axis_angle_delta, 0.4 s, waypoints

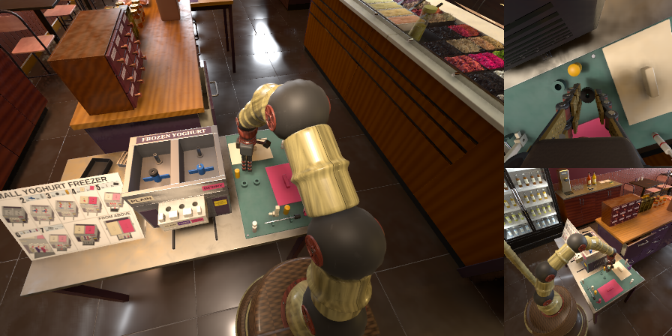R 638 70 73, 1 1 -100, 94 -35 0, 26. Base. Camera 51 177 887, 57 -12 -81, -21 -98 0

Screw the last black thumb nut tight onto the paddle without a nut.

position: -3.3 3.0 14.5; rotation: -0.03 0.31 0.95 1.7; gripper: 0.1
base: 0.0 0.0 0.0
